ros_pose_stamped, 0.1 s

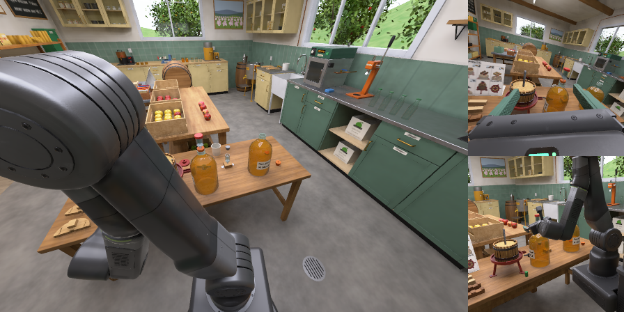R 283 290 436, 100 -1 -7, 1 -95 30, 110. Base. Camera -85 -3 842, 78 -4 -62, -5 -100 0
pose: {position: {x: 0.2829, y: 0.2899, z: 0.4356}, orientation: {x: 0.723, y: 0.108, z: 0.674, w: 0.107}}
gripper: {position: 0.1100}
base: {forward: 0.0000, left: 0.0000, turn_left: 0.000}

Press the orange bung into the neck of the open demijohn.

pose: {position: {x: 0.2830, y: 0.2890, z: 0.4358}, orientation: {x: 0.723, y: 0.108, z: 0.674, w: 0.107}}
base: {forward: 0.0301, left: -0.0558, turn_left: 0.049}
